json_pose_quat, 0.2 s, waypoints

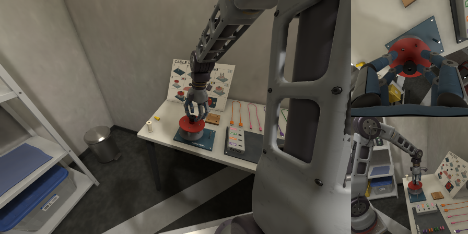R 791 -5 129, 0 1 -100, -85 -53 0, 48, tips 18 -32 146, 18 32 146, -18 22 147, -18 -22 147. Base. Head -10 39. Camera 322 175 514, 77 -14 -63, -17 -98 0
{"arm": {"position": [0.791, -0.005, 0.129], "rotation": [0.003, -0.874, 0.486, 0.001], "gripper": 0.048, "thumb": [0.018, -0.032, 0.146], "index": [0.018, 0.032, 0.146], "middle": [-0.018, 0.022, 0.147], "ring": [-0.018, -0.022, 0.147]}, "base": [0.000, 0.000, 0.000], "head": [-0.174, 0.677]}

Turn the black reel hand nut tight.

{"arm": {"position": [0.786, -0.007, 0.129], "rotation": [-0.001, -0.779, 0.627, 0.000], "middle": [-0.018, 0.005, 0.141], "ring": [-0.018, -0.004, 0.141]}}
